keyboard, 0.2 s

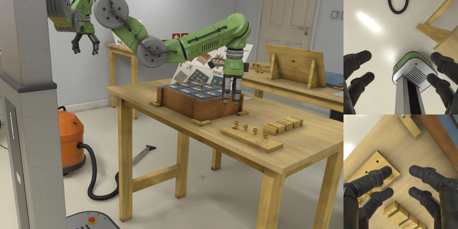R 223 322 1138, 0 100 1, 5 -1 100, 23, tips 18 -20 146, 18 20 147, -18 20 147, -18 -20 147. L -441 260 1736, 0 100 0, 98 0 -21, 83, tips 18 49 146, 18 -50 146, -18 -49 147, -18 50 147. Base. Camera 435, 1 32 95, 100 -4 0

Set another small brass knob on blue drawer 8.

R> d7 f26 s17 e3
